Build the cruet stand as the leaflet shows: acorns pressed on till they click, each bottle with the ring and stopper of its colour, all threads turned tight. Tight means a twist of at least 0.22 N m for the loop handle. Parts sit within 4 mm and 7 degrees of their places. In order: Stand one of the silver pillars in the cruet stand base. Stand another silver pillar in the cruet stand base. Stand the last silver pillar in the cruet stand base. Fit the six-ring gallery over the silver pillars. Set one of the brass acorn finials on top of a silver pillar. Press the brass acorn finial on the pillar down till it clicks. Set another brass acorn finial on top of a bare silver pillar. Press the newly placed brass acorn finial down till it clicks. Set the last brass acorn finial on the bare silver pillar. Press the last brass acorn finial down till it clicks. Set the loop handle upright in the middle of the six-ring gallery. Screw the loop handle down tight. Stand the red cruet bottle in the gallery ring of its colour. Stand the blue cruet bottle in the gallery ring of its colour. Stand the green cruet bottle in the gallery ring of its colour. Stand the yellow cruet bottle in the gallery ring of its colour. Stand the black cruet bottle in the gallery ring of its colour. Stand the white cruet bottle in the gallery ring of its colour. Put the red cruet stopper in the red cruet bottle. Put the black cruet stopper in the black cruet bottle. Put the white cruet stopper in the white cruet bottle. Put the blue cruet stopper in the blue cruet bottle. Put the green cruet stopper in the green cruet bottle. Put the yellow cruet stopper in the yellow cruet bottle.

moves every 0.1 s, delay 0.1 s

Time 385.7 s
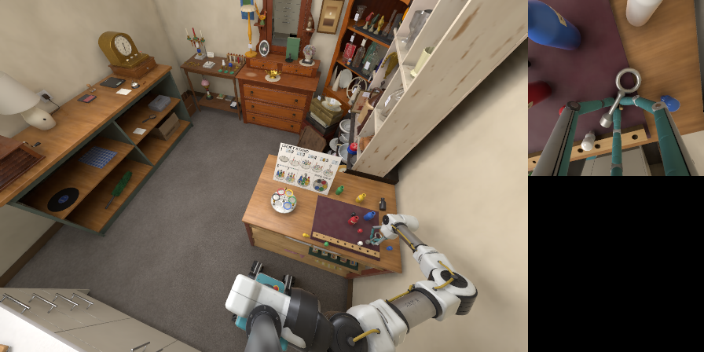C556 R669789325494600497538500407012t500491701i511509700m488509700e641665256

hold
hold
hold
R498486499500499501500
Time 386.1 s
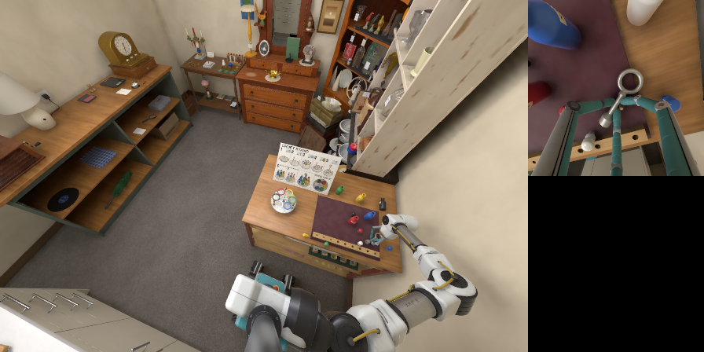C556 R669789325494600498538500407012t500492701i512509699m489509700e641665256

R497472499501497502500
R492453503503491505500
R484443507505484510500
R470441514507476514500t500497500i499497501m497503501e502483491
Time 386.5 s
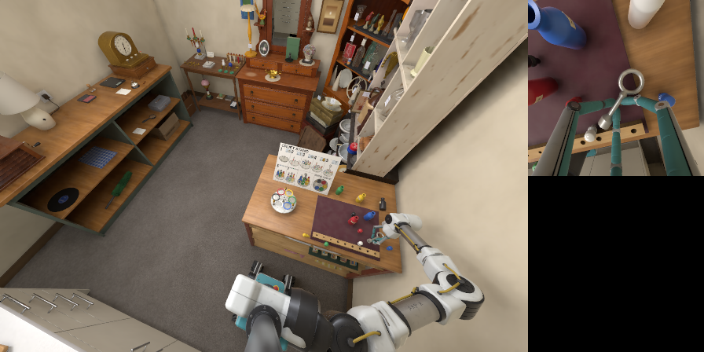C556 R667778325489599499545504411006t500496699i512509699m491504698e642661251

R457445521509471517500t500495501i499495502m495506503
R445454526512468518500t500494500i499494501m493508503
R437462530515466520500i498494500
R432471532519465521500t500501499i497496498m501499499
